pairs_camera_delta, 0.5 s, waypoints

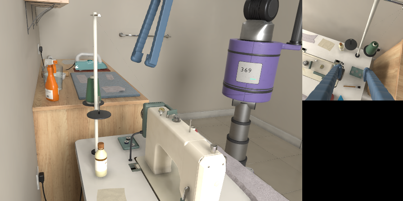R -30 -169 1010, -30 94 14, -55 -29 78, 83. Camera 550, 5 -95 -31

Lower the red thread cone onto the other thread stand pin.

position x=+108 y=+51 z=-7 rotation rx=-1.5 ry=+22.3 rz=+6.9 grip=+7
